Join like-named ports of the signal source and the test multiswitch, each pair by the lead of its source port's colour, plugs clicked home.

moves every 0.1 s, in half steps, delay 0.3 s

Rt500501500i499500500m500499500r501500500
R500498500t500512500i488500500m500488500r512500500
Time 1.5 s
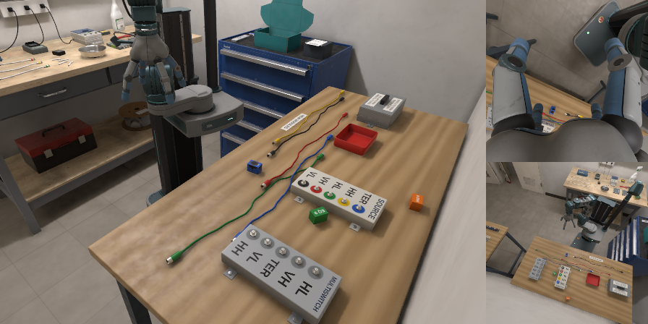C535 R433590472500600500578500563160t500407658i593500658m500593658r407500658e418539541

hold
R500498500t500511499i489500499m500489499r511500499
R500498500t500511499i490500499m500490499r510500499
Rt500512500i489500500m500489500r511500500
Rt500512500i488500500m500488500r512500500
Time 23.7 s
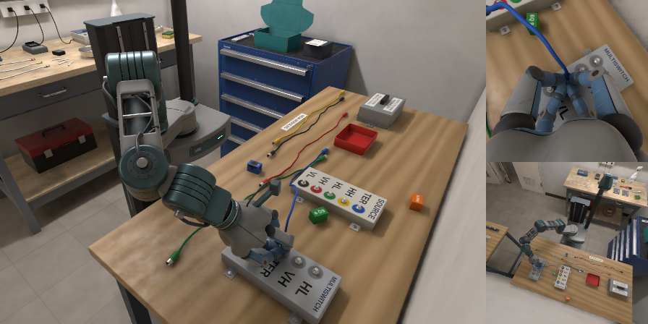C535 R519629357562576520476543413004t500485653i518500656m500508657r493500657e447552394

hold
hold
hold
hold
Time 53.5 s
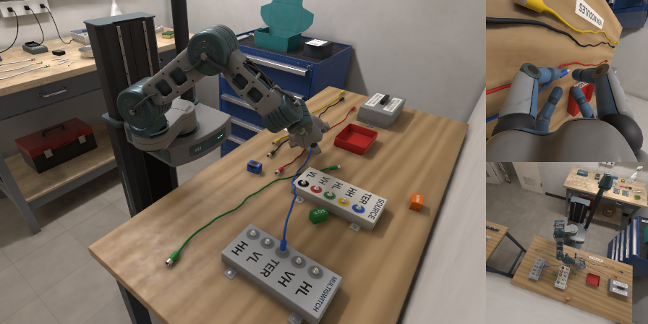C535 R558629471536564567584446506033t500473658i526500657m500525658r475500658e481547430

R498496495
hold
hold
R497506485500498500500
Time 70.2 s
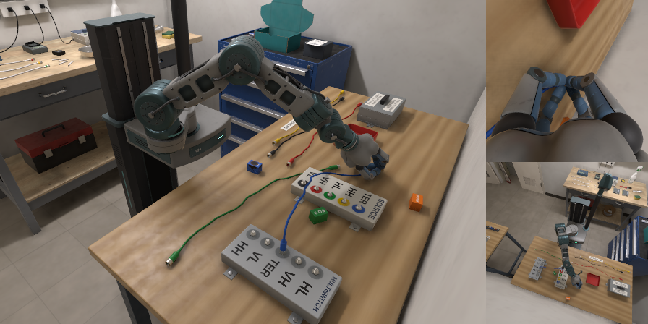C535 R606637443574564521563445445004t500486654i506500657m500509658r484500655e499555434

R498488499499500502500
R494456494489500503500
R492422486477498503500t500528480i455500453m500454453r542500463
R483402477458498506500t500524485i460500463m500459463r537500472
R477400468441496510500t500522486i462500466m500461466r535500474
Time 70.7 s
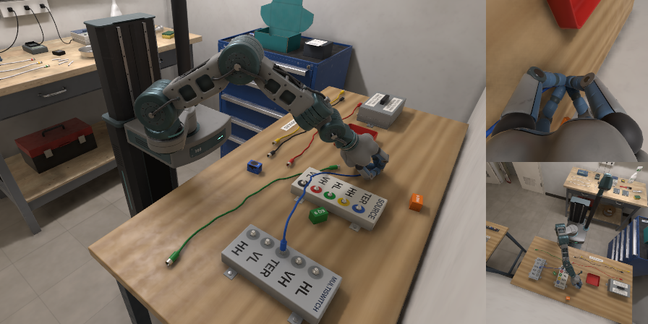C535 R605635443573565520564445446004t500486654i506500657m500509658r484500655e497552435

R472408464431494512500t500526483i458500459m500457459r539500468
R470426460428490514500t500529479i454500452m500453452r543500462
R469456457427486516500t500532476i452500446m500451446r546500457
R469480457426484518500
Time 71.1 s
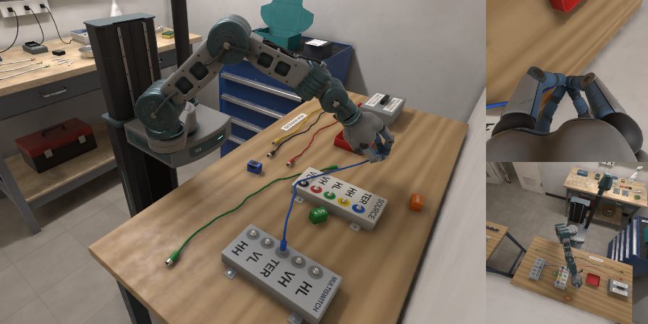C535 R601616437570572500568434468005t500485654i506500657m500509658r484500655e489540442

R470496455426480520500e502502529
R469500453430476522500e503506523
R469502453434470527500e502506513
R468500452436468532500
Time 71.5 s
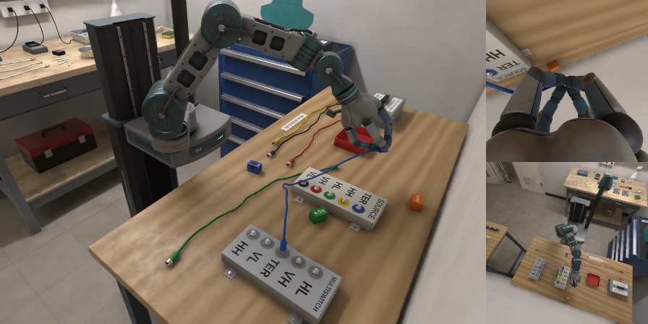C535 R595608427564571470576436511004t500485654i506500657m500509658r484500655e487537449

R468504454444468542500
R471502454453472549500
R472498452465482561500
R475498451477498570500
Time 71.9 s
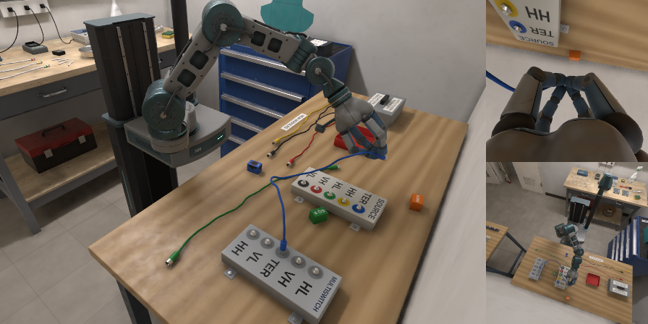C535 R588608417559564451579467552004t500485654i506500657m500509658r484500655e487537451

R477512455487516571500
R479530456493530565500
R481552464494536554500
R484570472494534543500
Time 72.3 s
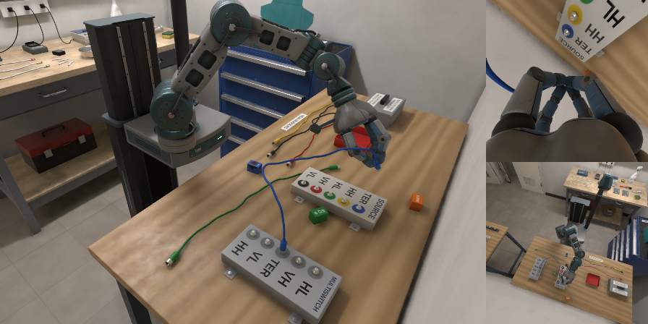C535 R582608406533574441577515562004t500485654i506500657m500509658r484500655e500539452

R488566481495526529500
R493548489496514516500
R496524495497506505500t500530477i453500449m500452449r545500459
Rt500526482i458500458m500456458r540500467
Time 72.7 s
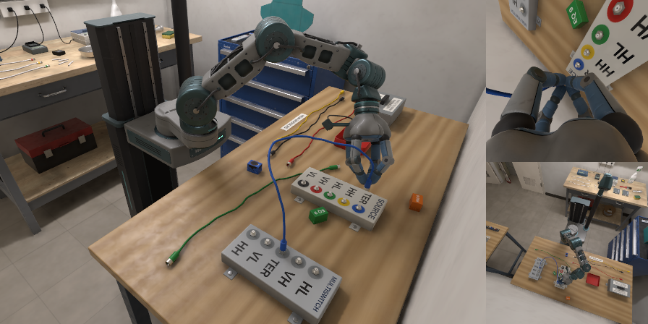C535 R577619399491576436578545543005t500485654i506500657m500509658r484500655e526553457

Rt500522486i463500467m500462467r534500475
Rt500517490i469500475m500468475r527500482
Rt500513493i473500481m500472480r523500487
hold
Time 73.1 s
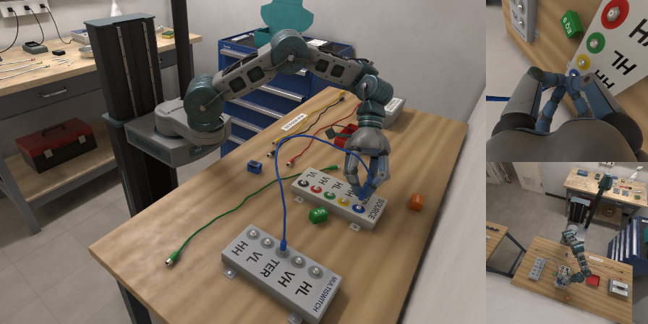C535 R576624398485575435578549539005t500485654i506500657m500509658r484500655e529556457

hold
hold
hold
hold
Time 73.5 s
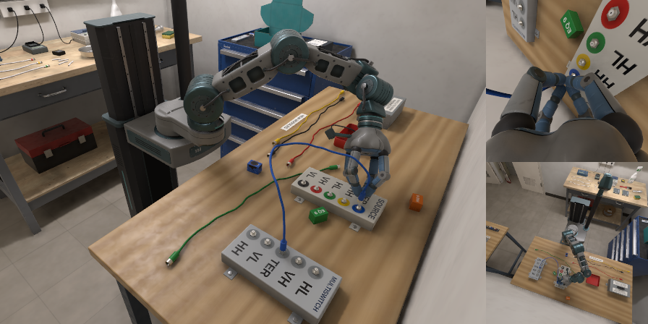C535 R576624398485575435578549539006t500485655i507500657m500510658r485500655e529556457

hold
hold
hold
hold
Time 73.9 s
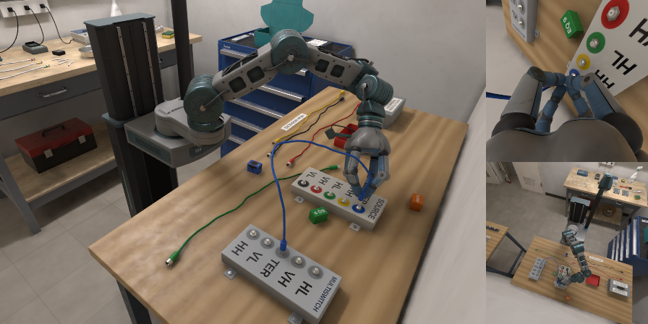C535 R576624398485575435578549539006t500485655i507500657m500510658r485500655e529556457

hold
hold
hold
hold
hold
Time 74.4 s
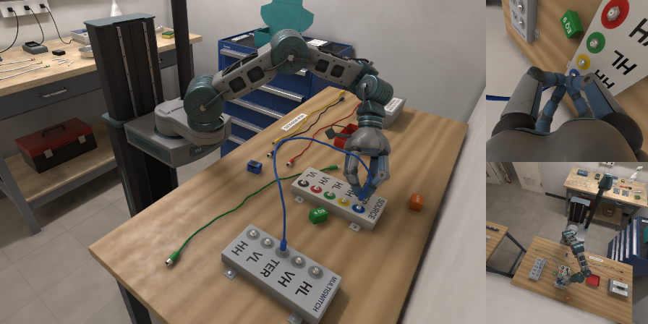C535 R576624398485575435578549539006t500485655i507500657m500510658r485500655e529556457

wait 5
R500504500498502499500
R502514497490506497500
R503522495485510494500
R504522498489508496500
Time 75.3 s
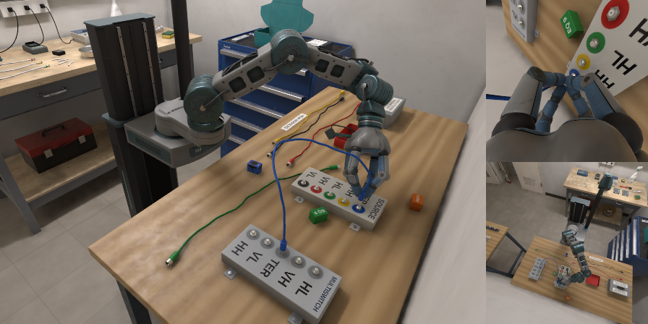C535 R576624398485575435578549539006t500485655i507500657m500510658r485500655e529556457

R501518498
R501514498
R501514498t500517490i469500476m500468476r526500482
R500514500t500521487i464500470m500463470r531500477
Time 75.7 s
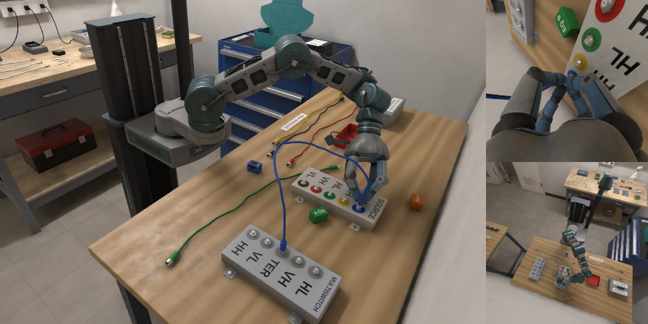C535 R576628397484570430581549531006t500485655i507500657m500510658r485500655e532560459

R500516500t500524484i460500463m500459463r536500471
R501516498t500528481i456500457m500455457r540500466
R501518498t500531477i454500450m500452450r543500460
Rt500532475i452500446m500450446r545500456
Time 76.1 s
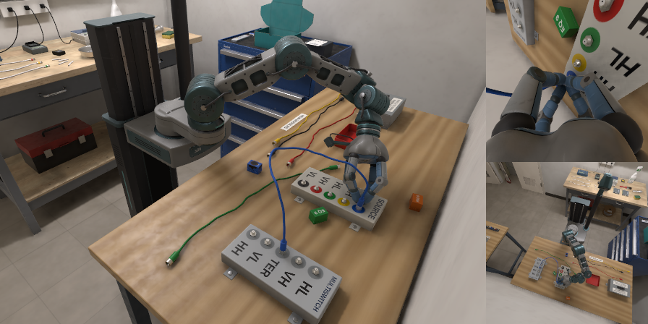C535 R576628397484569430581549530006t500485655i506500657m500510658r485500655e532560459

R501518498
hold
hold
R501518498
R501522498
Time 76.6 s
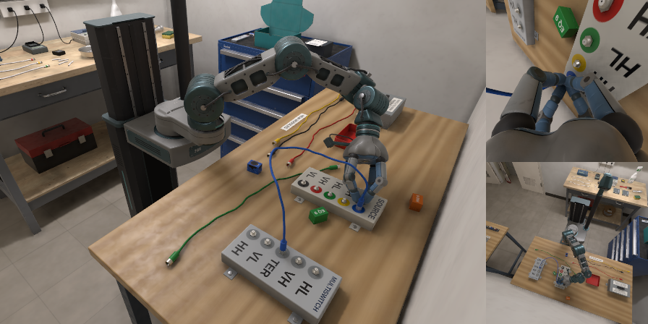C535 R576629397484569429582550530006t500485655i505500656m500510658r485500655e532561459

R501524498503498502500
R501522498
R501524498
hold
R501526498
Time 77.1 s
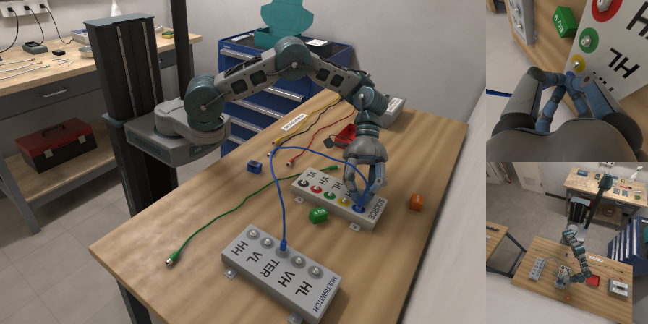C535 R576629397484568429581550530006t500485655i505500656m500510658r485500655e532561459

hold
hold
hold
R501514498t500531477i454500450m500452449r544500458
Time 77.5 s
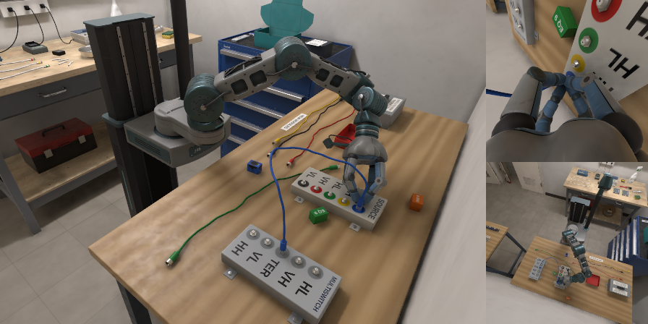C535 R576629397485568428582550529006t500485655i505500656m500510658r485500655e532561459

R502502501t500520487i469500471m500466469r532500475
R505496515t500502498i500500494m500495492r507500495
R508490530t500490503i519500501m500515500r490500502
R512478544t500489503i519500502m500515501r488500502e504478530
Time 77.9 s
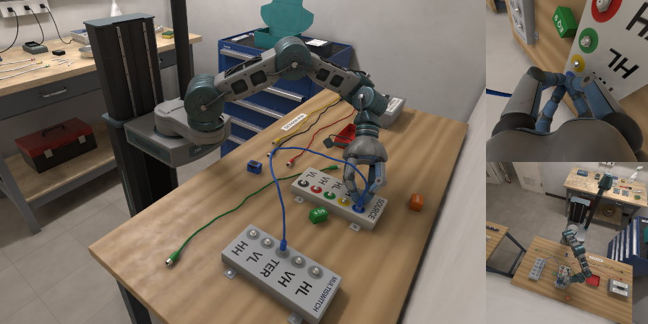C535 R576629397484569429581550530006t500485655i505500656m500510657r485500655e532561460

R511462545503498499500t500490503r488500503e497462533
R508442539506492497500t500496501r495500502e478446522
R505422532513484494500e450430506
R499408527523482481500t500501500e414416481
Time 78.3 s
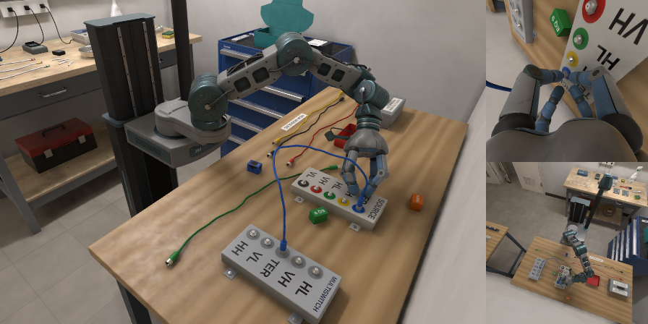C535 R579625405485570430581549532030t500475657i523500657m500523657r475500657e533556465

R495402525529484468500e382414461
R490402526537492459500
R491408532542504455500
R493426537544518456500
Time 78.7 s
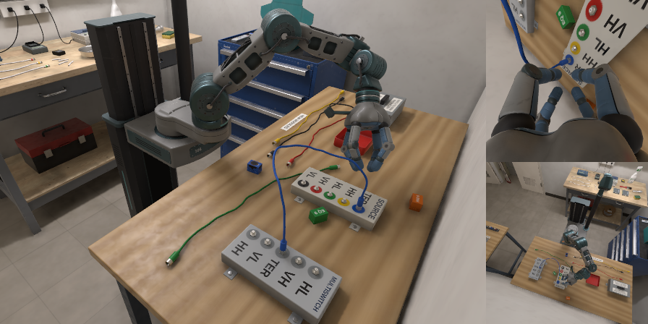C535 R579607411502580440582533547032t500474658i525500657m500526657r474500658e517540462

R493448540541530461500
R492472542539538464500
R494492543538540469500
R492512542539540472500
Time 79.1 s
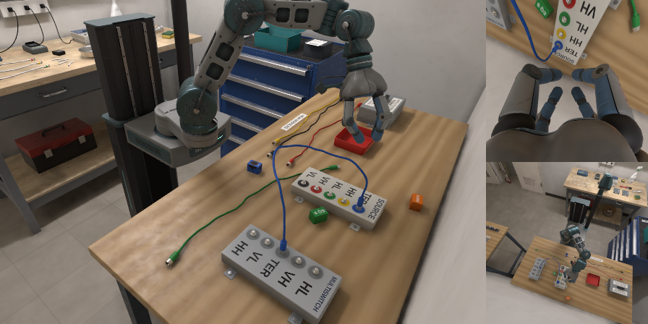C535 R578592419524589462591493542032t500475658i525500657m500526657r474500658e496531454

R493528540540540474500
R494550543541540477500
R495568545543540481500
R492584546545540482500
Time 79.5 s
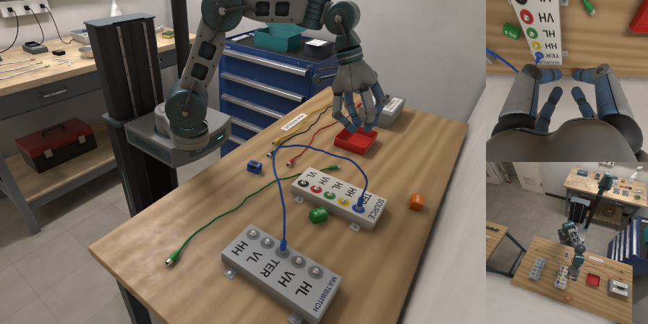C535 R577593428534591477594467509032t500475658i525500657m500526657r474500658e484529449

R493592544546538485500
R491596543548532488500
R493598540547528490500
R494594531541522493500
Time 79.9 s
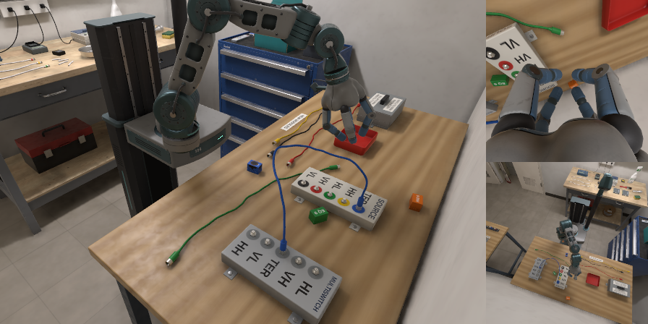C535 R576609438542591494586458472032t500475658i525500657m500526657r474500658e479529445

R496588523531514494500
R498574512518506496500e523528483
R498556503510502499500
R497534501
